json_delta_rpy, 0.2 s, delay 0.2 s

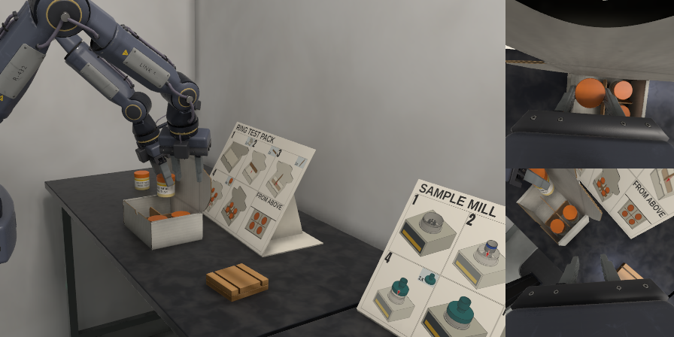R 546 -211 219, 22 26 -94, 77 -64 0, 41. L 597 46 137, 34 0 -94, 0 -100 0, 51. Base. Camera -20 -1374 587, 52 81 -26, 84 -54 2

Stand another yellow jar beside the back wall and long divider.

{"left": {"position": {"x": 0.1, "y": 0.0, "z": -2.1}, "grip": 0.40}}
